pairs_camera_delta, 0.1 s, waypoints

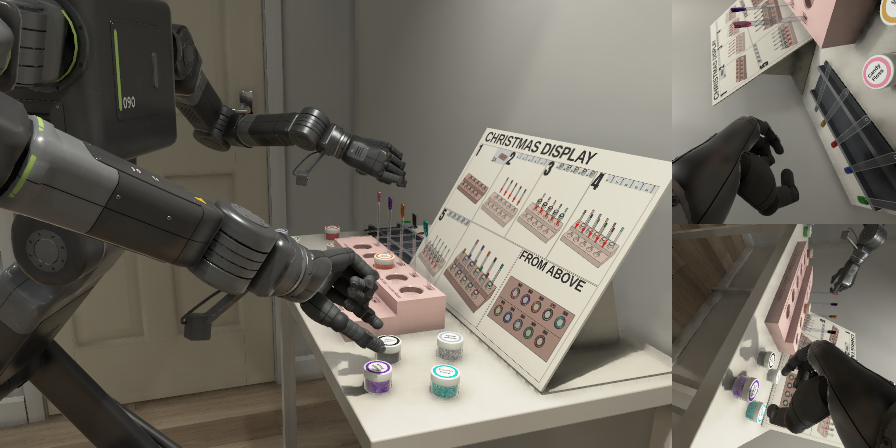R 45 127 670, 77 63 13, 5 -26 96, 28, tips 15 17 124, 15 77 125, 6 44 74, -10 40 66, -21 39 59. L 133 -87 1218, 71 39 58, -55 -21 81, 12, tips 18 -28 107, 18 -66 107, 7 -43 74, -10 -40 66, -22 -39 59. Base. Camera 367, 0 -96 -26

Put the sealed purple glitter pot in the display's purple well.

R: position x=-1 y=+21 z=-8 rotation rx=-0.1 ry=+0.4 rz=+0.1 grip=+1 thumb thumb_x=+0 thumb_y=+0 thumb_z=+0 middle middle_x=+0 middle_y=+0 middle_z=+0 ring ring_x=+0 ring_y=+0 ring_z=+0 little little_x=+0 little_y=+0 little_z=+0 | L: position x=+1 y=+0 z=+1 rotation rx=+0.1 ry=+0.3 rz=-0.5 grip=+1 thumb thumb_x=+0 thumb_y=+1 thumb_z=+1 index index_x=+0 index_y=+0 index_z=+0 middle middle_x=+0 middle_y=+0 middle_z=+0 ring ring_x=+0 ring_y=+0 ring_z=-1 little little_x=+0 little_y=+0 little_z=+0 | base forward=+0 left=+0 turn_left=+0.0
